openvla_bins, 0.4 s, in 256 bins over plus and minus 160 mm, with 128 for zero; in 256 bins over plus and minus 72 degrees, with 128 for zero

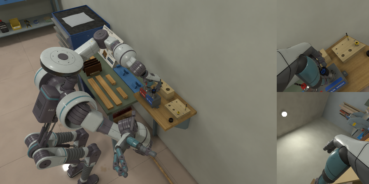R 3 270 824, 64 40 -66, -77 26 -58, 119, tips 21 -14 152, 30 130 154, 6 130 154. L 113 -16 1575, 1 73 69, -89 31 -32, 29, tips 21 -33 153, 34 -83 155, 9 -82 154. Camera 1217, -1 -72 -69

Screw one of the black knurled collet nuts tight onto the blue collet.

128 128 128 128 128 128 255 128 128 128 128 128 128 128 128 128 128 127 128 127 67 70 64 128 127 128 127 130 128 128 126 128
